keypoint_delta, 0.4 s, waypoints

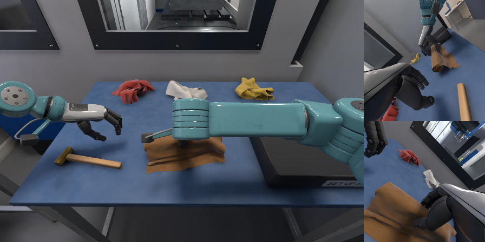R 1 387 340, 0 100 9, 0 -9 100, 28, tips 14 21 125, 22 63 126, 5 64 126. L -218 380 349, 23 97 10, -88 25 -41, 30, tips 15 -24 124, 21 -69 126, 4 -69 126. Base. Head 0 43. Camera 457, 0 68 73, 100 0 0

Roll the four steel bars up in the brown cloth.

R500479511500498533500496503t504537488i498478491m500486495 L501500499502498502495500499t500500500i500500500m500500500 B500500500 E500500
